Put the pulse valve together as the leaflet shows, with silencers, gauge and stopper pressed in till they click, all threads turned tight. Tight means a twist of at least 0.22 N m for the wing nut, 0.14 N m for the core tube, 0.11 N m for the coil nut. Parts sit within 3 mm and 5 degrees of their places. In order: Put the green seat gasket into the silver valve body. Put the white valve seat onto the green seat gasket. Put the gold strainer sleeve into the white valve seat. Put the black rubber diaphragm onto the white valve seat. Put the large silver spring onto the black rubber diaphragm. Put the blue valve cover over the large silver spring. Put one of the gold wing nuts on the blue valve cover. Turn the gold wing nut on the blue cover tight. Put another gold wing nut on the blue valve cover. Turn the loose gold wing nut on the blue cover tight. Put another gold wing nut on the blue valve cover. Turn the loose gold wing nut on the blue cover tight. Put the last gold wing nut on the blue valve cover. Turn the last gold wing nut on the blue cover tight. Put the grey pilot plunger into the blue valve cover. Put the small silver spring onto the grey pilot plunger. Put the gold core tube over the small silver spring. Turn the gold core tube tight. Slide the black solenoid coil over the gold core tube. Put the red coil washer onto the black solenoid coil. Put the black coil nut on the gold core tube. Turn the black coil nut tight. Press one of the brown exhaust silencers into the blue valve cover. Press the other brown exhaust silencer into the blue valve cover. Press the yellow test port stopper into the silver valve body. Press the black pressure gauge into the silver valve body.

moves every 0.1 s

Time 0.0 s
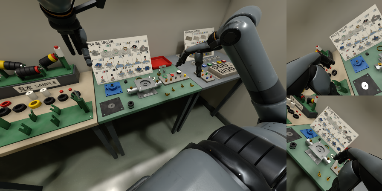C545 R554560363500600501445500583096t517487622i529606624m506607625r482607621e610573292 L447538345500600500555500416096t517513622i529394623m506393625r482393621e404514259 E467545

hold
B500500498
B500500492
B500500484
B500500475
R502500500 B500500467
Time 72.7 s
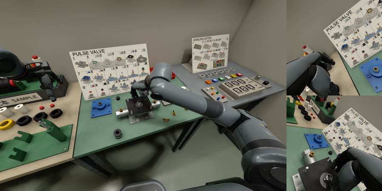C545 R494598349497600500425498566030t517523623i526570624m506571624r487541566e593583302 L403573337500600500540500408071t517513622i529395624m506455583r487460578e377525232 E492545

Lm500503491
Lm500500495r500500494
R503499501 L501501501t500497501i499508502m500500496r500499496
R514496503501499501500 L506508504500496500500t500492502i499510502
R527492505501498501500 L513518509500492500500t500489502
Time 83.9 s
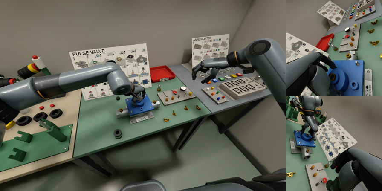C545 R573575364484598511417480552030t517523623i526570624m506571624r487541566e622571270 L493605351499600502454501411038t516491624i527419625m506455563r486457556e401549292 E492545

L500495500t500502500i500499500
L500489500t500502500i500498500
L500483500t500505500i500494500m500500502r500501502
L500478500t501506500i501493500m500501505r500501505
L499477499t501503500m500502507r500502508
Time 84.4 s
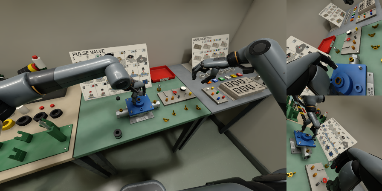C545 R573575364484598511417480552030t517523623i526570624m506571624r487541566e622571270 L494597351499600502454501411046t517497624i527412625m506456567r487458559e401546292 E492545

L499484500m500501507
Lt500499500m500500506r500501505
L500500500m500499504r500500503
Lr500500502
Lm500500501
Lm500500501
Rt500499501i500502501m500499500
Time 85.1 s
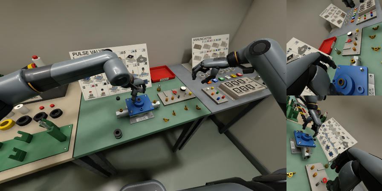C545 R573575364484598511417480552030t517523623i526570624m506571624r487541566e622571270 L493594351499600502454501411046t517496624i527411625m506456575r487460566e401544292 E492545

Rt500491502i501510503m500492496
Rt499479502i502523502m500481479
Rt500471499i503528499m500475461
Rt500472497i502524497m500483459
Rm500494475
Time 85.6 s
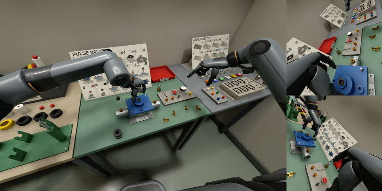C545 R573575364484598511417480552064t517493623i529603625m506544583r487541566e622571270 L493595351499600502454501411046t517496624i527411625m506456575r487460566e401544292 E492545

Rm500498491
Rm500499495
hold
hold
hold
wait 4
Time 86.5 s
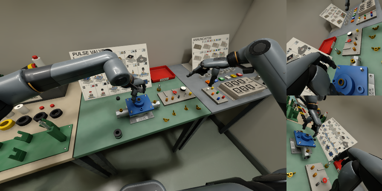C545 R573575364484598511417480552070t517487622i529603624m506543575r487541566e622571270 L493595351499600502454501411046t517496624i527411625m506456575r487460566e401544292 E492545

R494509497499498499500t500510502i500498501 L487497498500497500500
R488519494499496497500t500515502i499492501 L472493496500493500500
R481528490499494496500t500518501i499489500 L459490494500489500500
R477533488498493496500t500513501i499489500 L452489493499486500500
R476538487498493495500t500512500i499491499 L449488493499485500500
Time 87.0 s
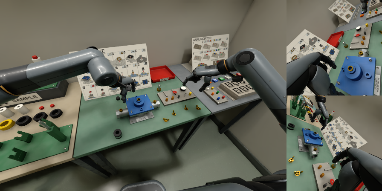C545 R566586360488599508412486546046t517505624i528592625m506543575r487541566e621574269 L478591349499600501468501405046t517496624i527411625m506456575r487460566e391541283 E492545

R476538488498493495500t500513500i499489500 L449487495500486500500
R476539488498492495500t500516500i499489500 L449487500500486500500
R476539487498492495500t500511500i499488500 L449487503499485500500
R476537488498493495500t500507500i499488500 L447488503499485500500
R478534489498493496500t500506500i499488500 L447488501500486500500
